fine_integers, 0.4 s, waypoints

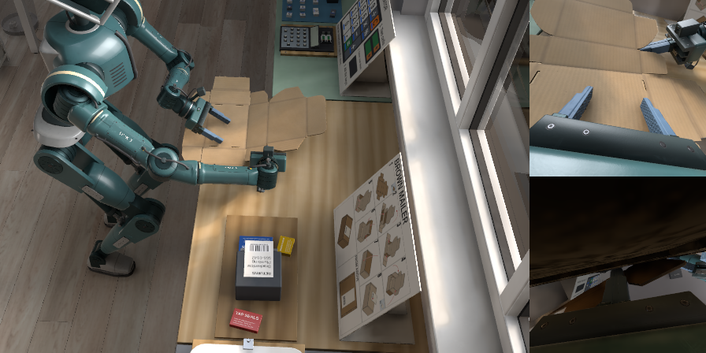R 599 -102 17, -4 91 -40, -100 -5 0, 0. L 437 -31 17, 85 -9 -52, -11 -99 0, 85. Base. Camera 696 -1431 1417, -5 65 -75, 99 10 2
59877,-10226,1672,-15513,14806,10121,0,43650,-3076,1739,26877,-1483,15111,8501,0,0,0

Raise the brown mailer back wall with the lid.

60279,-9080,2335,-15020,14344,10561,0,43516,-2936,593,27159,-1533,14748,8501,4,-15,0
